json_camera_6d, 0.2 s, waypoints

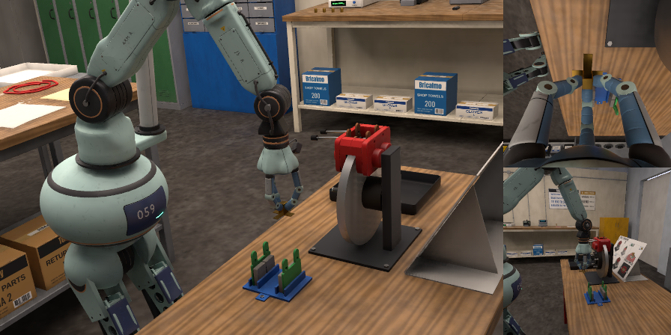R 70 89 1448, 9 93 35, 43 28 -86, 10, tips 0 -15 147, 13 8 147, -7 4 143. Base. Camera 749, -10 -93 -36
{"arm": {"position": [0.070, 0.089, 1.448], "rotation": [0.897, -0.228, 0.378, 0.432, 0.278, -0.858], "gripper": 0.010, "thumb": [0.000, -0.015, 0.147], "index": [0.013, 0.008, 0.147], "middle": [-0.007, 0.004, 0.143]}, "base": [0.000, 0.000, 0.000]}

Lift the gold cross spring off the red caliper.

{"arm": {"position": [0.069, 0.159, 1.491], "rotation": [0.899, -0.238, 0.369, 0.428, 0.289, -0.857], "gripper": 0.000, "thumb": [0.000, -0.008, 0.144], "index": [0.008, 0.000, 0.143], "middle": [-0.007, 0.004, 0.143]}, "base": [-0.001, 0.000, 0.000]}
